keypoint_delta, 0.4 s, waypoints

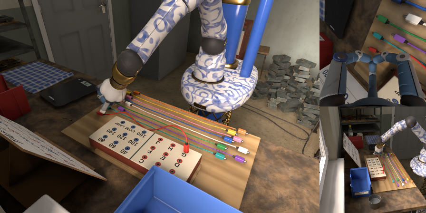R -195 452 644, -46 83 33, 66 56 -50, 5, tips 0 -13 130, 8 4 128, -8 5 129. Base. Camera 521, 2 58 82, 100 -3 0

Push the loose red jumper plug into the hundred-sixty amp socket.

R501506499482484507497500499t500497503i506503504m494504504 B500500500
